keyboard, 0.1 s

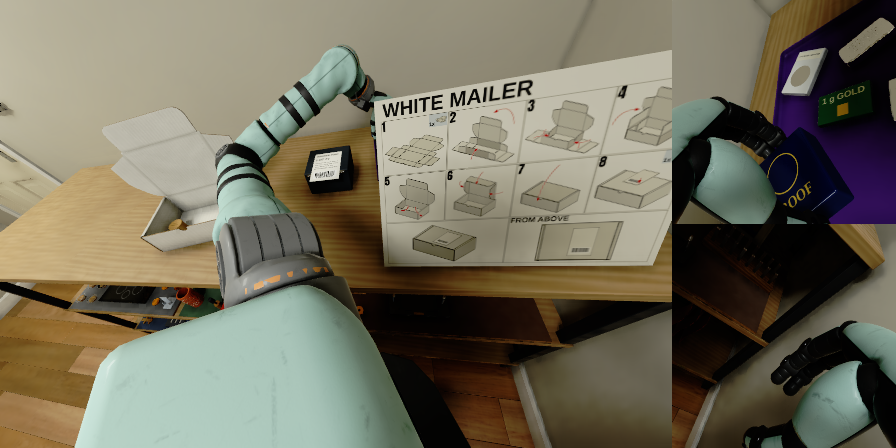R 302 469 -187, -5 100 -2, 39 4 92, 37, tips 13 14 105, 18 64 106, 4 64 105. L 66 329 573, 1 100 0, -87 0 -49, 50, tips 12 -7 105, 18 -69 105, 3 -71 105. Base. Head 69 46. Camera 1275, -16 76 63, 98 21 0

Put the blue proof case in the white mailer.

L> a24 r14 s9 q7 x15
